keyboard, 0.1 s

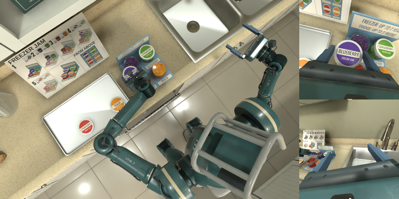R 396 945 441, -78 7 63, 61 -16 77, 110. L -93 1144 322, -42 71 56, 80 0 59, 86. Base. Camera 1239, 0 99 16, 100 0 0

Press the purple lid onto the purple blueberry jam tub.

L> d5 r1 w6 x9
